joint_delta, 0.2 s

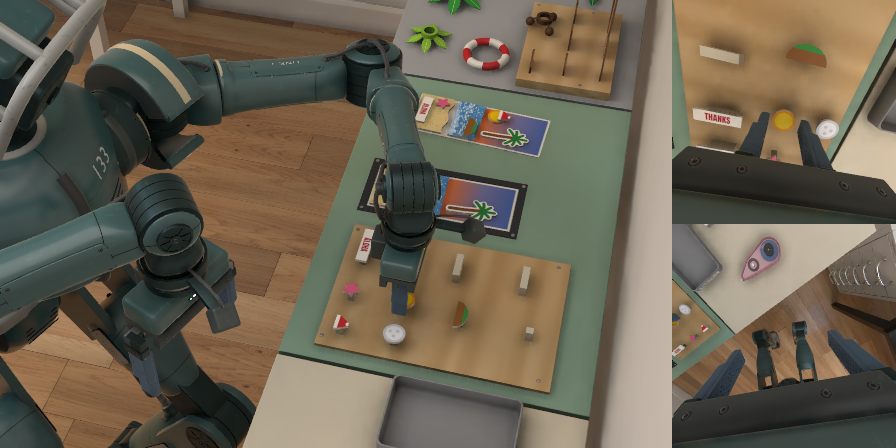R joints 138 24 -105 88 -47 98 -119, 407 -87 259, 0 0 -100, 0 -100 0, 110. L joints 82 54 -72 103 -91 103 -109, 454 259 35, -1 -1 -100, 37 -93 0, 39. Torso joints 251. Base. Camera 972 -547 1234, -41 53 -74, 80 60 -2

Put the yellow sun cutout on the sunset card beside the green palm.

L496502498501496495499500 B500500500
